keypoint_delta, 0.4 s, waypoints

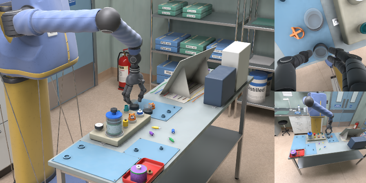R -18 1035 2377, 0 100 0, -82 0 -57, 48, tips 0 -36 177, 15 35 178, -15 34 178. Base. Camera 1052, 0 38 92, 100 0 0

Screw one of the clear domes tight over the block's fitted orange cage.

R500500500483500488517500512t500507498i500491499m500494499 B500500500
